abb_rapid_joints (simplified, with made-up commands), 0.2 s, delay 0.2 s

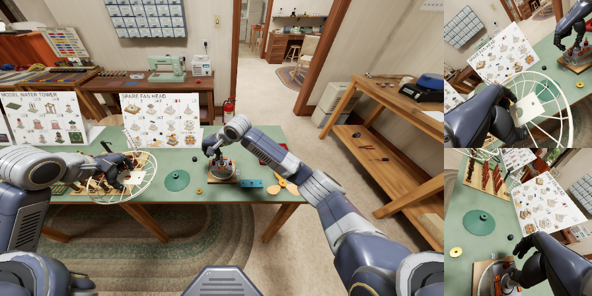R joints 13 63 -62 80 51 -73 2, 544 37 123, 5 -4 -100, 63 78 0, 26, tips 15 26 124, 24 67 125, 6 68 125, -10 40 63, -22 39 57. L joints 83 55 -57 126 61 -99 21, 383 310 194, 0 -6 -100, -100 0 0, 33, tips 15 -14 124, 16 -79 125, 6 -45 63, -10 -42 56, -22 -42 51. Torso joints 564. Base. Head 0 45. Camera 106 -7 609, 71 0 -70, 0 -100 0
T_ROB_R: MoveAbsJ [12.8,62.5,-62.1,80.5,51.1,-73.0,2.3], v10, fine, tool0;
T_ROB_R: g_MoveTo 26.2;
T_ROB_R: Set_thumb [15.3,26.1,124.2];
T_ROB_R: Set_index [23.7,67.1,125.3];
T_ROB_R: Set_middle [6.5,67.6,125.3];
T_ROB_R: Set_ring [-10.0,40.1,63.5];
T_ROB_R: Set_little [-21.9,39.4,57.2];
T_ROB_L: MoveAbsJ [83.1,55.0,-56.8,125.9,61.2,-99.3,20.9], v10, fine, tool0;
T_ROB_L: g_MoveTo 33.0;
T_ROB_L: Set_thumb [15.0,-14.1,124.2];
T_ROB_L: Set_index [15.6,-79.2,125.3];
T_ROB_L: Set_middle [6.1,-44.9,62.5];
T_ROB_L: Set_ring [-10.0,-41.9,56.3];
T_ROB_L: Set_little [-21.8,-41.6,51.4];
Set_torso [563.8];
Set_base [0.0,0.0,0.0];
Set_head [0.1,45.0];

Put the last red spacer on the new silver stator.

T_ROB_R: MoveAbsJ [11.8,67.3,-58.4,82.4,54.2,-79.2,4.2], v100, fine, tool0;
T_ROB_R: g_MoveTo 26.4;
T_ROB_R: Set_thumb [15.4,25.8,124.1];
T_ROB_R: Set_index [23.7,67.2,125.3];
T_ROB_R: Set_middle [6.5,67.3,125.2];
T_ROB_R: Set_ring [-10.0,40.0,66.1];
T_ROB_R: Set_little [-20.8,39.4,58.8];
T_ROB_L: MoveAbsJ [83.0,55.1,-56.7,125.9,61.3,-99.3,21.0], v10, fine, tool0;
T_ROB_L: g_MoveTo 17.9;
T_ROB_L: Set_thumb [16.0,-28.3,122.5];
T_ROB_L: Set_index [16.4,-64.2,123.3];
T_ROB_L: Set_middle [6.1,-44.9,62.4];
T_ROB_L: Set_ring [-10.4,-41.4,56.8];
T_ROB_L: Set_little [-21.3,-41.2,51.7];
Set_base [-0.1,0.0,0.0];
Set_head [0.0,45.0];
